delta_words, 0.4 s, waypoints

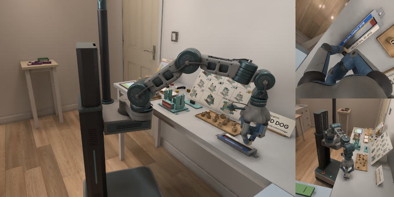R 444 462 755, 0 100 0, 85 0 53, 18, tips 0 -18 158, -22 0 94, 0 19 157, 16 0 122. Base. Camera 528, 1 36 93, 100 -2 0

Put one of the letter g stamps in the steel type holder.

R down 6 near 1 tipaway 0 close 15t500504498i499500504m500492496r508500484 B500500500
